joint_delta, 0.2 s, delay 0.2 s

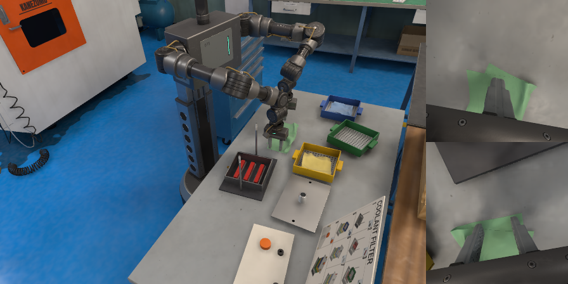R joints 88 -6 -126 76 -55 5 -112, 513 -13 14, 0 0 -100, -96 -28 0, 44. L joints 87 25 -118 114 -64 -14 114, 425 186 43, 0 0 -100, 89 46 0, 0. Torso joints 797. Base. Camera 1186 -976 1041, -59 49 -64, 69 71 -9

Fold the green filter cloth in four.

R499499499497500502499500 L507508496495505508403501 B500500500
